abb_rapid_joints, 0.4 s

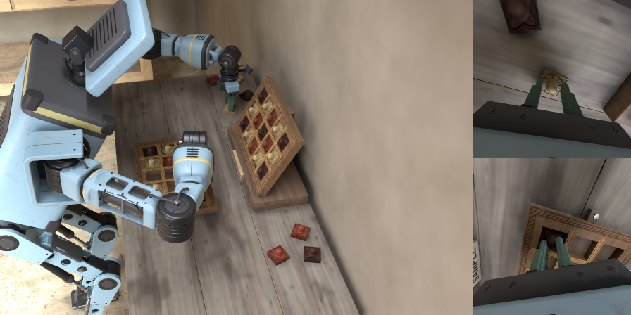R joints 117 43 -91 121 -95 88 138, 430 -164 40, 0 0 -100, -87 -50 0, 18. L joints 115 38 -87 68 -95 88 -145, 635 303 31, 0 0 -100, 8 -100 0, 36. Torso joints 350. Base. Camera 260 -1352 1238, 18 73 -66, 98 -22 3
T_ROB_R: MoveAbsJ [116.9,43.3,-91.3,120.9,-94.6,87.8,137.8], vmax, fine, tool0;
T_ROB_R: g_MoveTo 17.5;
T_ROB_L: MoveAbsJ [114.9,37.7,-86.6,67.9,-94.6,87.6,-145.0], vmax, fine, tool0;
T_ROB_L: g_MoveTo 35.5;
Set_torso [350.2];
Set_base [0.0,0.0,0.0];

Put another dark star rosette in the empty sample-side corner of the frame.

T_ROB_R: g_MoveTo 30.1;
T_ROB_L: MoveAbsJ [114.9,37.7,-86.6,67.9,-94.6,87.6,-145.1], vmax, fine, tool0;
T_ROB_L: g_MoveTo 0.0;
Set_base [-0.1,-0.1,0.0];
